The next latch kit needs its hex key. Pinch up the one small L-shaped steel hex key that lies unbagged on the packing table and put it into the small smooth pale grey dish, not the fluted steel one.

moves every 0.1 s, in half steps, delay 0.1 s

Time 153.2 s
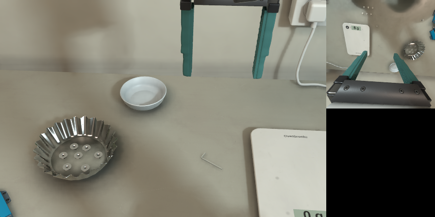C543 R521585355500600500400500506080

hold
R501506502500496500500
R500516504500492500500
R500532509503482501500
R501550515505472502486
R502562517505466502500
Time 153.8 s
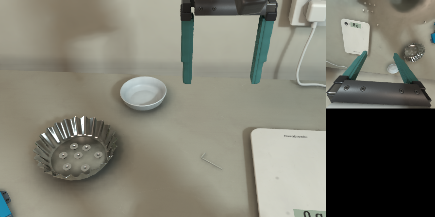C543 R521591357499600501400499494066

R502566517505464502487
R502568519506462504500
R502570519506462504488
R502570519505462502500
R500568518505462502487
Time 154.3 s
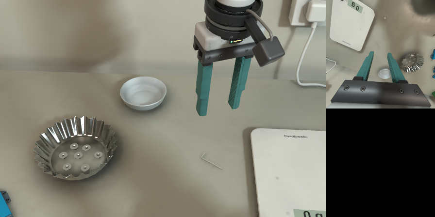C543 R522610362496600505408498460041

R500568518506462504500
R502568517506462504500
R502570517508462503500
R502570517508462503500
R503564514505464502500
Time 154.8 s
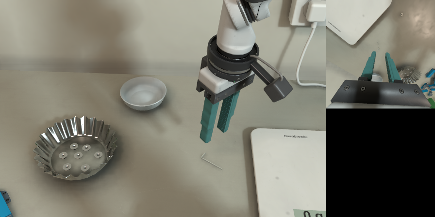C543 R522628366491599507427499431028

R502556513505468502497
R500544509505476502497
R501530506503486501497
R502516504
hold
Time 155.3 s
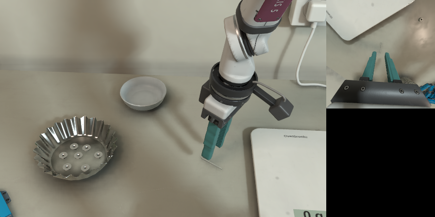C543 R522638368489599508441500419025

hold
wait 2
R498506501
R498514501
R499526498
R499534498
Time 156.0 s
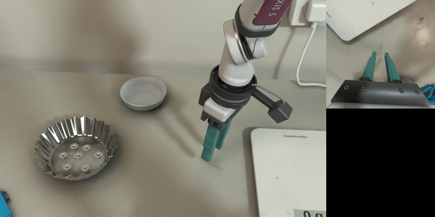C543 R522640369489599508441500419025

R500532500
R500524500
R500514500
R500508500
hold
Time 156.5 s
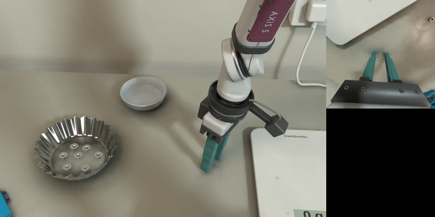C543 R522647368489599508441500419025

hold
hold
R500502500500498500475
hold
R500502500500500500500
hold
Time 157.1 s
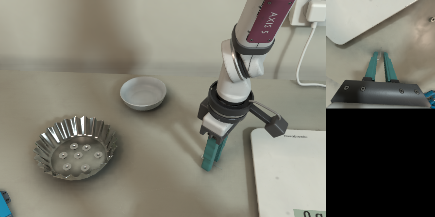C543 R522647369489599508442500419003

hold
hold
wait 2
R500492500
R498478501
R491456509
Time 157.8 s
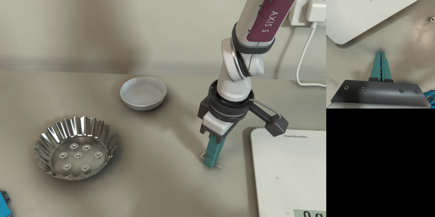C543 R522645369489599508441500419001

R484440521
R467438543
R450446562
R438464574
R434478579
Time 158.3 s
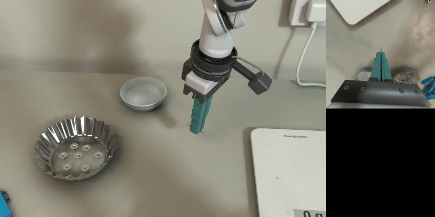C543 R512631381489599508441500419001

R433490582
R433498582501502502500
R433506582
R435512581
R442518573
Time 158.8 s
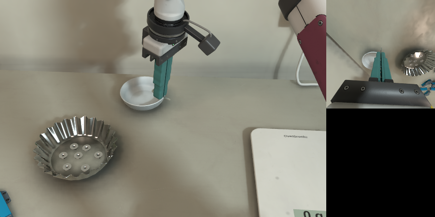C543 R495631402490599507441499420001

R453522559
R466522541
R481518525
R491510513
R495504504
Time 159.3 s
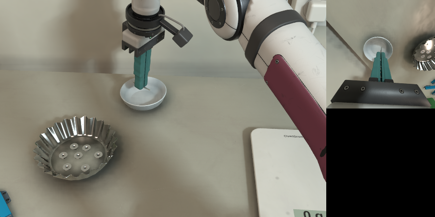C543 R487635411489599508441500420001

R498502501503500501500
hold
hold
R500508500
R500518500
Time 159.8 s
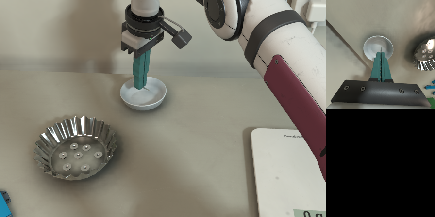C543 R487636411489599509441500420001

R500528500
R500534500
R500534500
R500528500
R500518500
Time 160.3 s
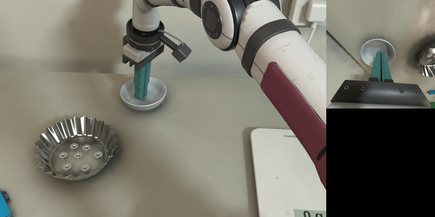C543 R487644411489599509441500420001

R500510500
R500506500
hold
hold
hold
R500500500500500500512
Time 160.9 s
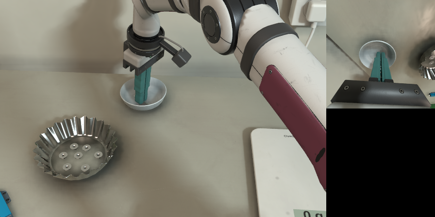C543 R487645411489599509441500420001

hold
hold
hold
R500492500
R500480500
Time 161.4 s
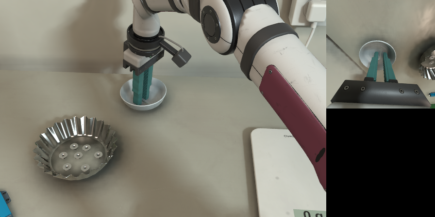C543 R487645411489599509441500420013

R503456496500500500510
R506430490
R510414480498500501524
R515412471
R516426468499500498519
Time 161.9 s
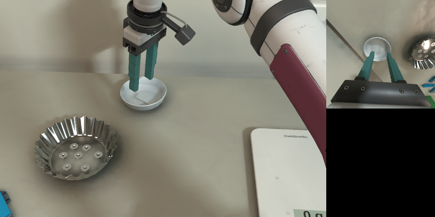C543 R489627407488599509441500420047

R512450474
R507474483
hold
R501498497
hold
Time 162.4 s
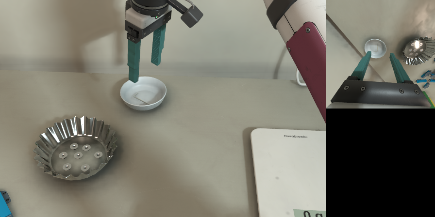C543 R491620403489599509441500420056

hold
hold
hold
hold
hold
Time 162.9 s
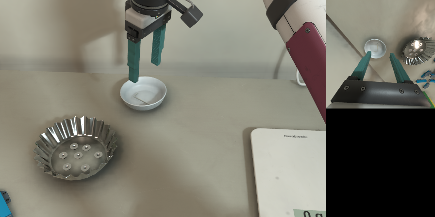C543 R491620403489599508441500420056

hold
hold
hold
hold
hold
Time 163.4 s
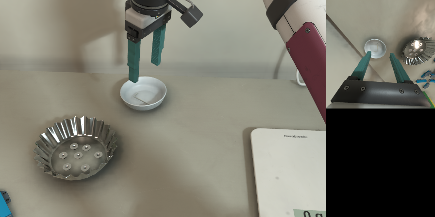C543 R491620403489599508441500420056

done
